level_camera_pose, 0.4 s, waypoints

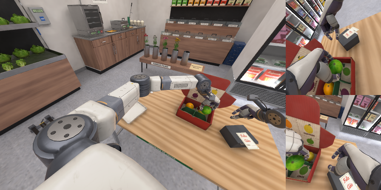R 529 461 332, -24 93 27, 72 -2 69, 14, tips 15 27 124, 15 67 125, 7 44 74, -10 40 66, -21 39 59. L 411 482 392, 1 100 -4, -100 1 4, 34, tips 15 -14 124, 15 -80 126, 6 -45 62, -10 -43 56, -22 -42 51. Base. Head 43 42. Camera 629, 0 67 74, 100 0 0
R632615333476593527572498569014t500500500i500500500m500500500r500500500l500500500 L603621348501600496400501504034t500500500i500500500m500500500r500500500l500500500 B500500500 E500500

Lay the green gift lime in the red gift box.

R632615333476593527572498569013m500500499r500501500 L603631348501600496400501504018t501488499i501512499r500501500l501500500
